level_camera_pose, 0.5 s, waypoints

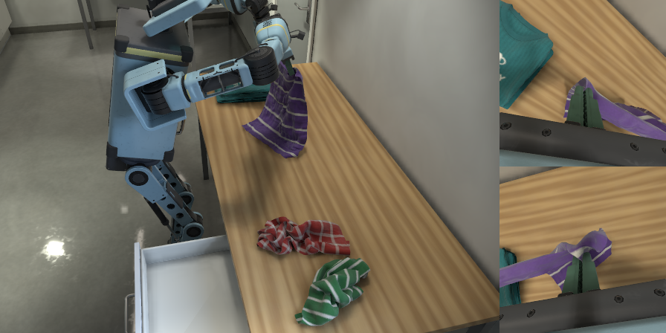R 166 756 1504, 37 92 8, 23 -1 -97, 3. L 104 752 1748, 36 93 10, 56 -13 -82, 2. Base. Camera 1893, 0 64 77, 100 0 0
R541689626537592508523499403003 L526688687536593510556487418002 B500500500

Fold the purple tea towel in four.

R541689626537592508523499403000 L526688687536593510556487418000
